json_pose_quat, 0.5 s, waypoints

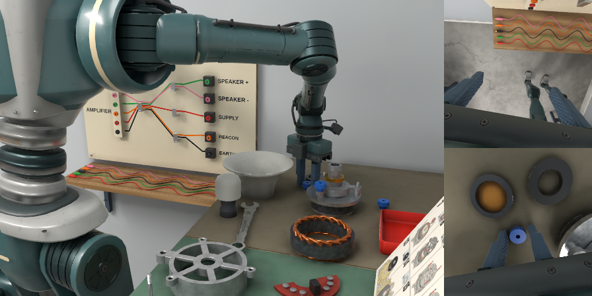R 523 -350 19, 1 0 -100, -35 -94 0, 35. L 442 372 251, 0 0 -100, 0 -100 0, 110. Base. Camera -543 -737 481, 81 49 -31, 51 -86 -2
{"right": {"position": [0.523, -0.350, 0.019], "rotation": [0.001, 0.984, -0.178, 0.003], "gripper": 0.035}, "left": {"position": [0.442, 0.372, 0.251], "rotation": [0.000, 1.000, 0.000, 0.000], "gripper": 0.110}, "base": [0.000, 0.000, 0.000]}

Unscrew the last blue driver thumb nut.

{"right": {"position": [0.505, -0.361, 0.090], "rotation": [0.002, 0.939, -0.343, 0.003]}}
